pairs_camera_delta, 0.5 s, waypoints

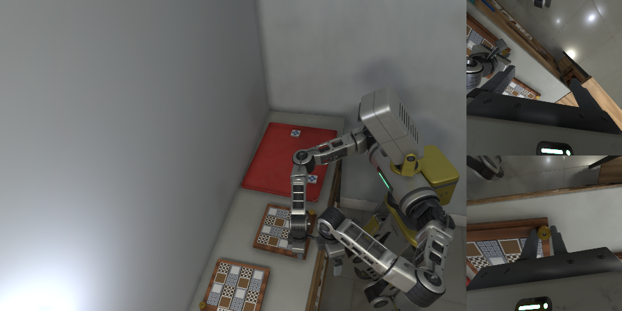R 274 394 1566, 17 69 71, -21 73 -66, 26. L 317 329 1260, 16 69 71, 19 68 -71, 110. Base. Camera 1466, -16 -69 -71

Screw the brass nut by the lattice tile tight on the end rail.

R: position x=+0 y=+0 z=+0 rotation rx=+6.1 ry=+25.6 rz=+26.3 grip=-26 | L: position x=+0 y=+0 z=+0 | base forward=+0 left=+0 turn_left=+0.0
